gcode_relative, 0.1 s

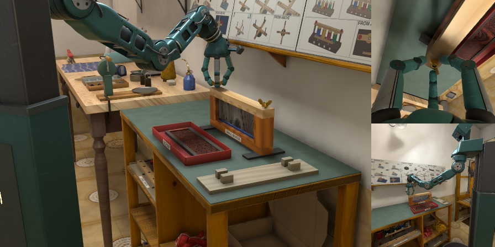R 674 -110 170, 0 0 -100, -80 59 0, 33, tips 0 -25 153, 23 13 153, -21 12 153. Base. Camera -702 -752 481, 83 47 -29, 48 -87 -3

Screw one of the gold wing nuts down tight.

G91 G1 X0.0 Y0.0 Z0.0 A0.0 B0.0 C0.0 S40.2
